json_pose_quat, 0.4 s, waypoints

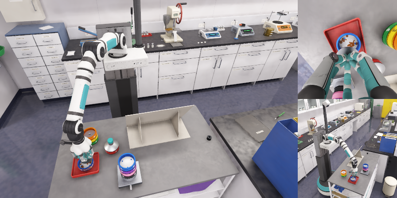R 700 -274 98, 1 0 -100, -29 96 -1, 7, tips 0 -11 146, 13 -4 146, 7 11 146, -6 9 146, -9 -3 146. Base. Camera 1287 -45 943, -75 17 -64, 23 97 -1
{"arm": {"position": [0.700, -0.274, 0.098], "rotation": [0.004, -0.147, 0.989, -0.002], "gripper": 0.007, "thumb": [0.000, -0.011, 0.146], "index": [0.013, -0.004, 0.146], "middle": [0.007, 0.011, 0.146], "ring": [-0.006, 0.009, 0.146], "little": [-0.009, -0.003, 0.146]}, "base": [0.000, 0.000, 0.000]}

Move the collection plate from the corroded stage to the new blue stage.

{"arm": {"position": [0.735, -0.203, 0.159], "rotation": [0.015, -0.147, 0.989, -0.002], "gripper": 0.000, "thumb": [-0.001, 0.002, 0.138], "index": [-0.005, 0.002, 0.135], "middle": [-0.004, -0.005, 0.135], "ring": [0.006, -0.005, 0.134], "little": [0.008, 0.003, 0.134]}}
